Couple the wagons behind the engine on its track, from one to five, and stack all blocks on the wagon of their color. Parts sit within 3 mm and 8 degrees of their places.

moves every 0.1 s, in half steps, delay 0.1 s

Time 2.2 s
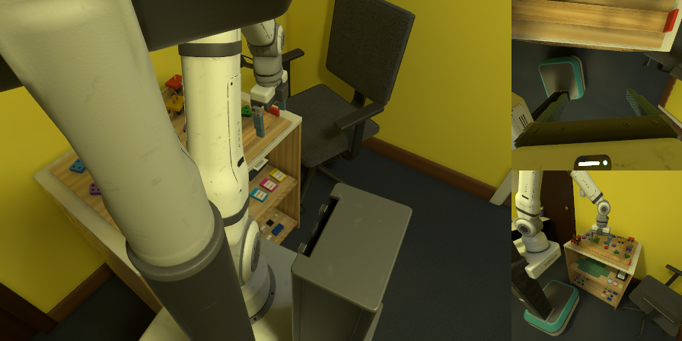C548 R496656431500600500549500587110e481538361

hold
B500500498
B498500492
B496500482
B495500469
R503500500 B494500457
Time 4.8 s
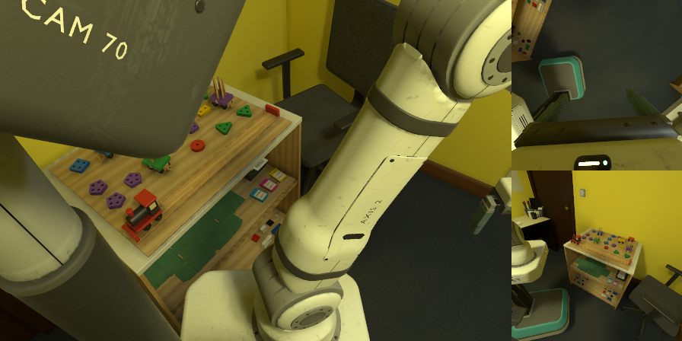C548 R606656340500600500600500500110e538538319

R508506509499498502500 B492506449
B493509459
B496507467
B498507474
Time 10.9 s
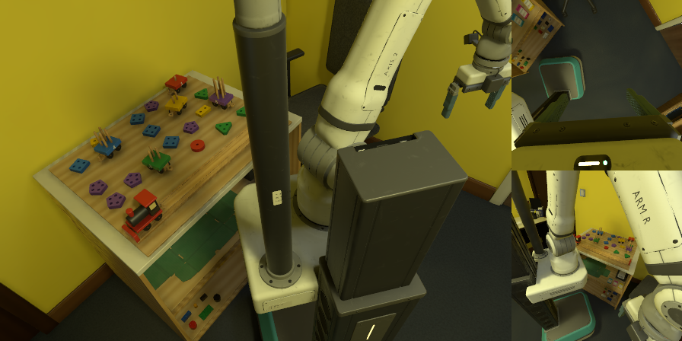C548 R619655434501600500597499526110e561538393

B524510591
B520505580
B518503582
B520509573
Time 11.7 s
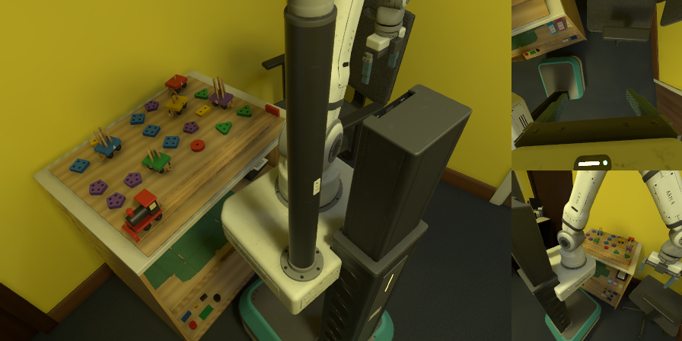C548 R574656480499600500576501565110e537538418

B508506552
B507507550
R502500501500502500500 B508509542
R493498499 B505508537
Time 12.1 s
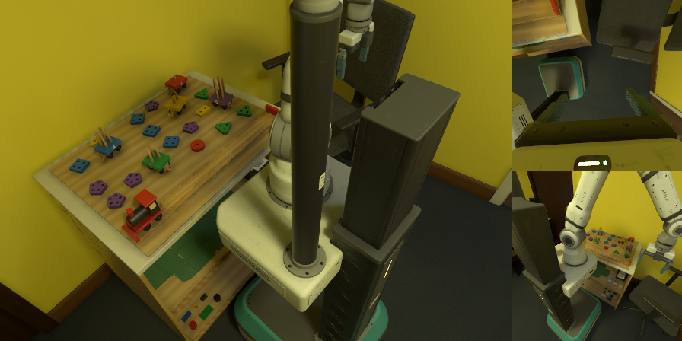C548 R556656488500600500568500574110e527538423

B504508532
B503509524
B502509517
R503500500
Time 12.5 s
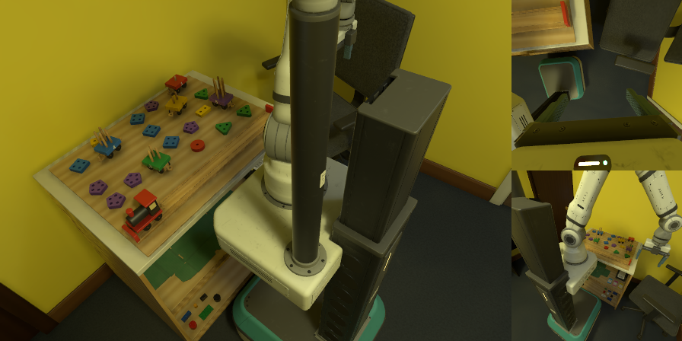C548 R547656492500600500563500578110e522538425

hold
hold
hold
hold
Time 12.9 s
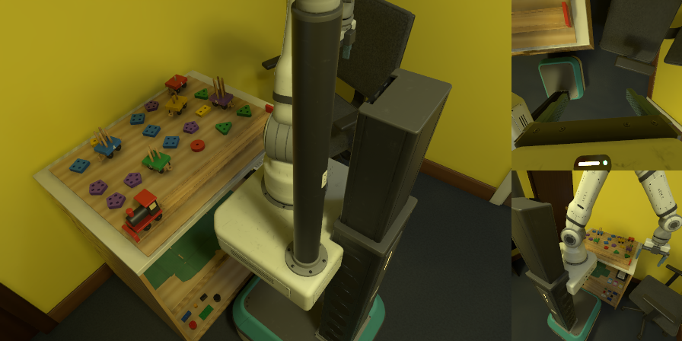C548 R547656492500600500563500578110e522538425

hold
B500500500
R500498500
Re497506495
Re496512489
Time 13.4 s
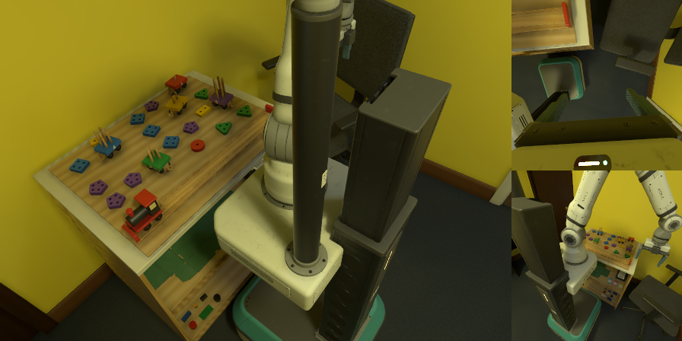C548 R547656492500600500563500578110e522538425

Re494520485
Re492524481
Re491528480
R500498500e491530480
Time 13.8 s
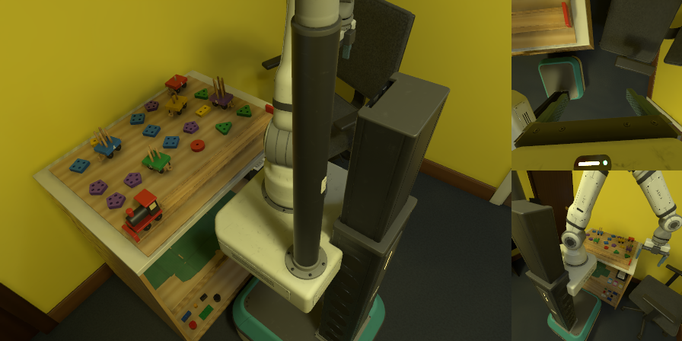C548 R547656492500600500563500578110e521541423

Re492532478
Re491534480
Re492534481
R500500500e493532484
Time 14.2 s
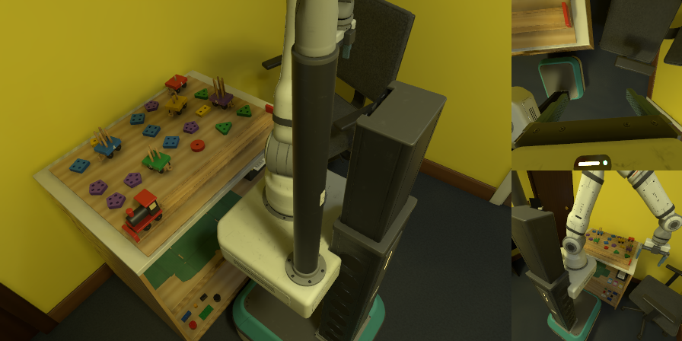C548 R547656492500600500563500578110e519548418

Re496528486
Re496522489
hold
R500502500e498508496
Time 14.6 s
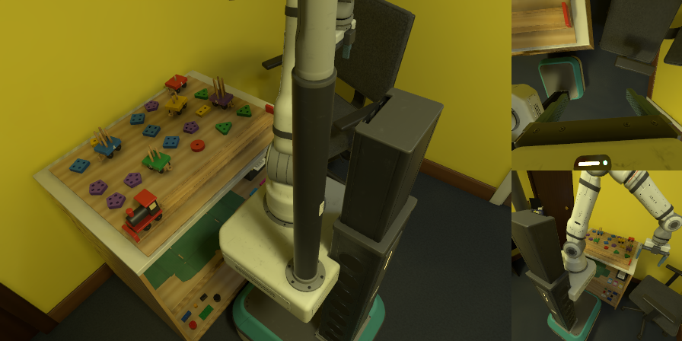C548 R547656492500600500563500578110e518554415

R500502500
hold
hold
hold
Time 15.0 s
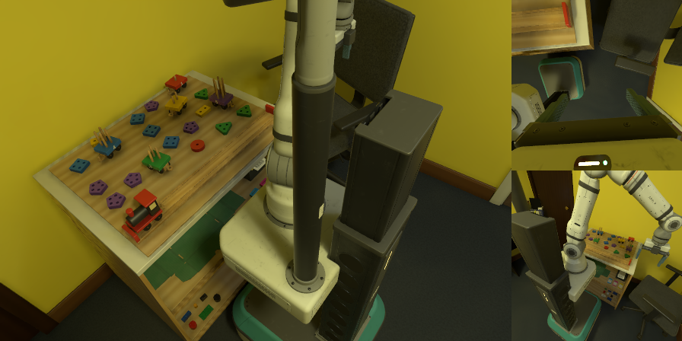C548 R547656492500600500563500578110e518555415

R476500511498514499478
R450500524497530497500
R421504536494546495500
R405508544494556495500
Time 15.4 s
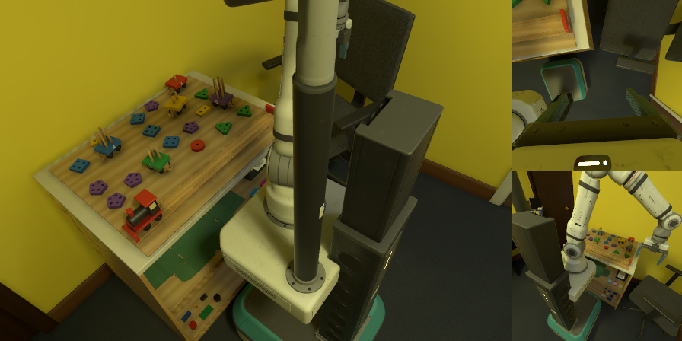C548 R542656494501600499570500571110e517555416

R395508546494562495500
R394510545493562496500
R395510546491562498500
R394512548492562501500
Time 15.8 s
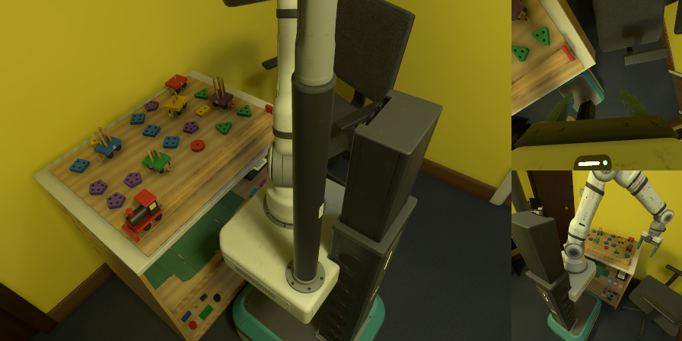C548 R522657503504600493593499537088e512557424

R392510546492562501500
R392510546492562501500
R392510546492564501500
R394512548492564504500
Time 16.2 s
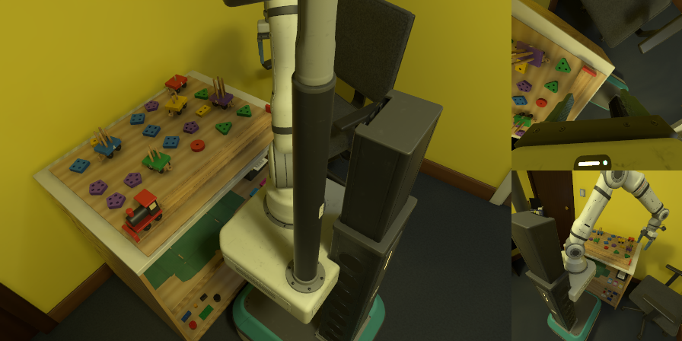C548 R500659512500599486600499494088e505563437

R392510546493562505500
R391510548493562505500
R391510548492562506500
R393510549492562506500
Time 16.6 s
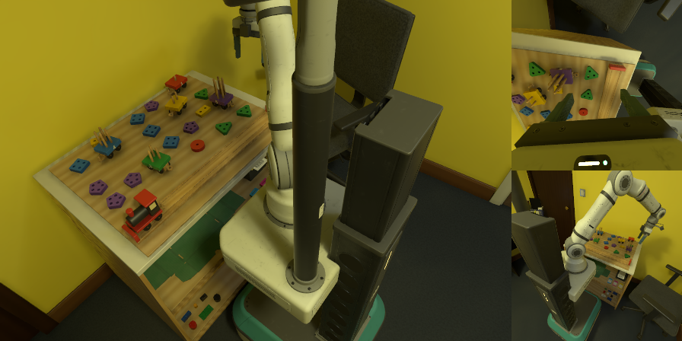C548 R477661522491598482587499451088e498570447

R391510551494564508500
R391510551495564509500
R393510552497562510500
R392510554498562509500
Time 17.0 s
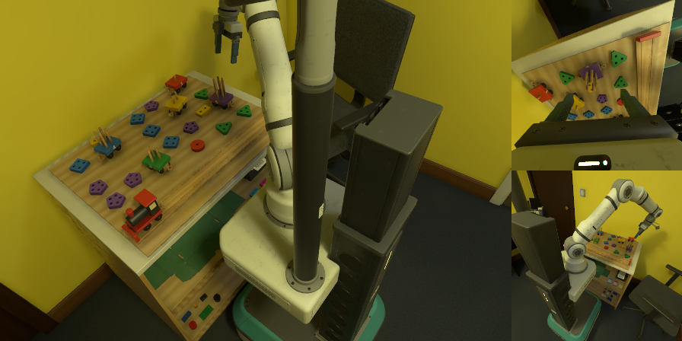C548 R455663532479596484558499418088e490578456

R392510554498562509500
R392510554500564510500
R395508556501564511500
R395510556501562511500
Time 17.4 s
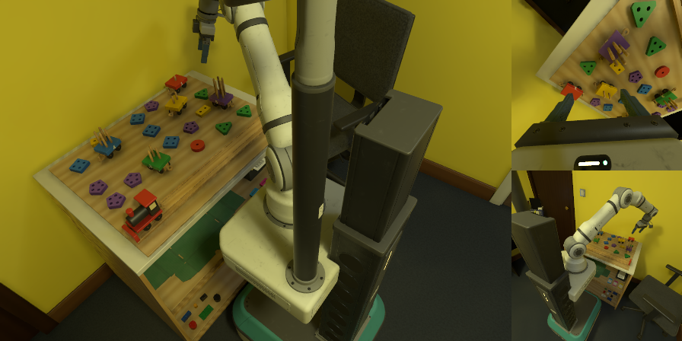C548 R432666542469595493517499401088e482587462

R396516557502562510500
R400526556502560510500
R407542551504556508500
R419562545505550507500
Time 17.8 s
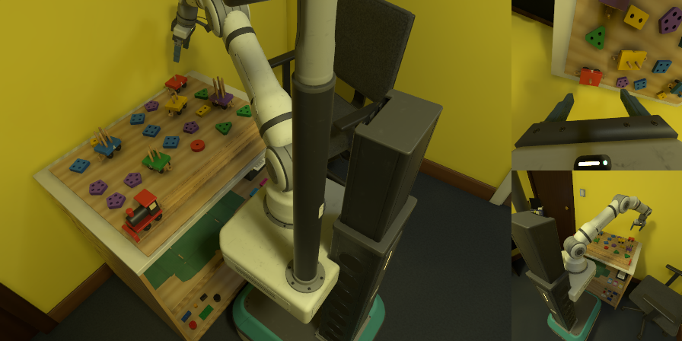C548 R410669553463593509474499403088e472597466

R444576534506536505500
R469578522505522504500
R490562512
R498544506
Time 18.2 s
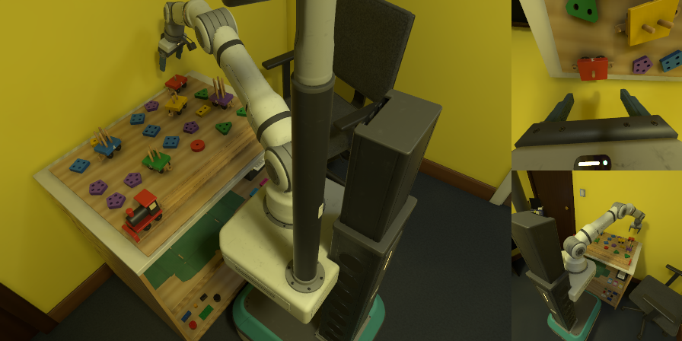C548 R397684560464591521449499414088e463609469

R502520501
R503506500
hold
hold
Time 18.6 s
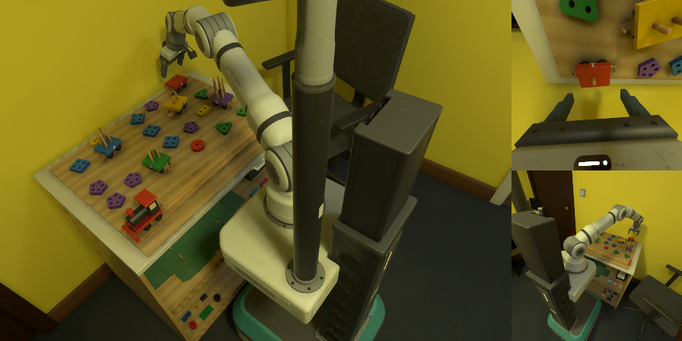C548 R397689560464591522449500414088e463611470

R502518501
R503536503500502500500
R502554504
R502556501
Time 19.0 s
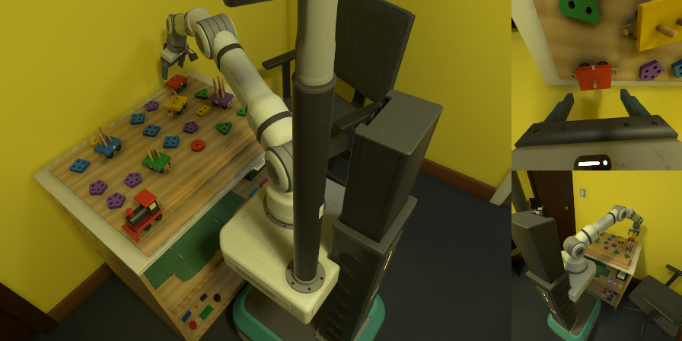C548 R397693560464591522448500414088e463613471

R502544501
R503528500
R500512500502500501500
hold
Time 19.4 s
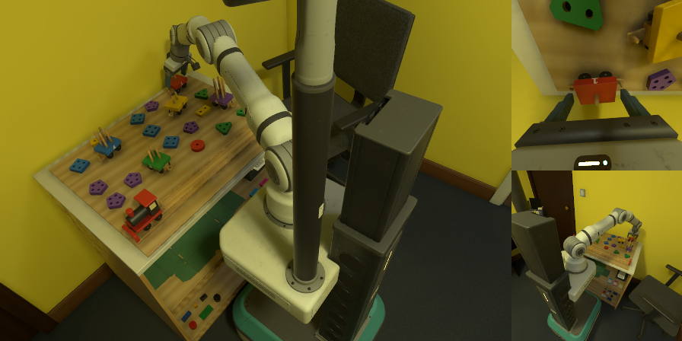C548 R397702561464591522448500415088e462617472

hold
hold
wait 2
R500500500500500500460
R500500500500500500460
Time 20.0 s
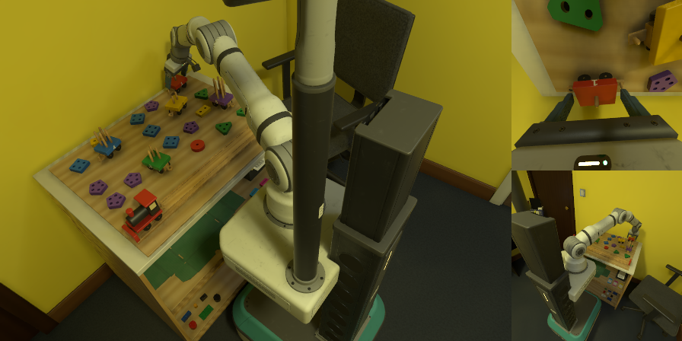C548 R397703561464590522448500415088e462617472

R501500498500500500460
R501498498500500500460
R500498500500500500490
R500498500500500500490
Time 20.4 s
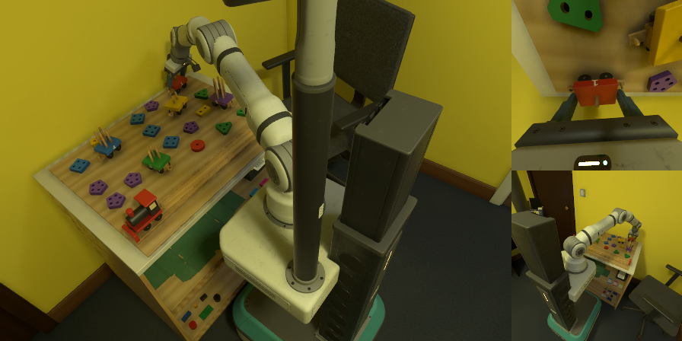C548 R397703561464590522448500415073e462617472

R500486500500500500490
R500460500
R502430488500494500500
R504410470500482500500
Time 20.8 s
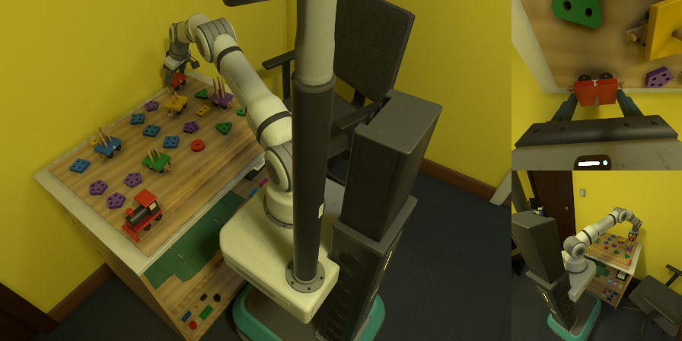C548 R397698561464590522448500415073e462616472

R506410443500468500500
R507426418500454500500
R508450395500442500500
R510470384498434499500
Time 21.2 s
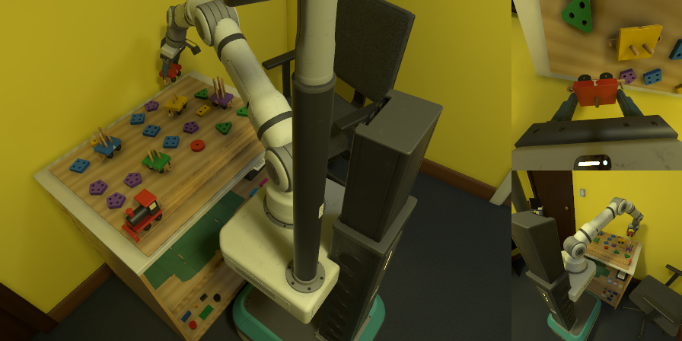C548 R399681548459590513471501404073e466601465

R512484378498432499500
R513492379498430499500
R515494378498430499500
R515496378498430499500
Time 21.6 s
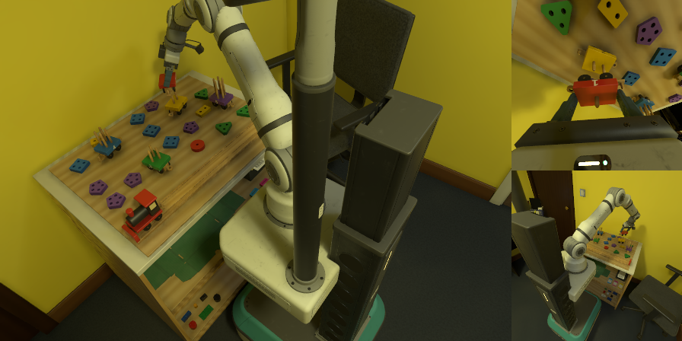C548 R401678523458591493519501402073e469587456

R516496376497430500500
R517496377497430500500
R517496377500432500500
R516496379500432500500
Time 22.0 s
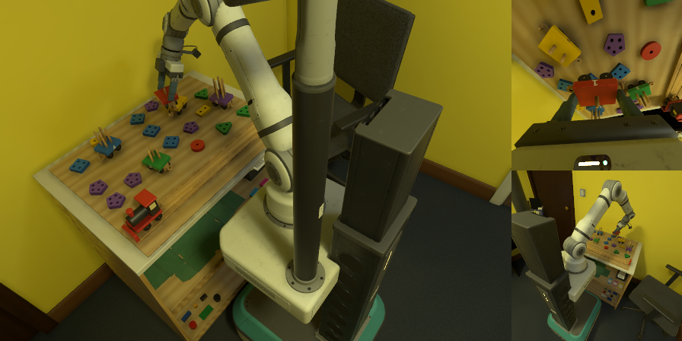C548 R405677498467591473563500422073e470579448

R518494380498430499500
R521496383498430499500
R519496381498430499500
R519494381498430499500
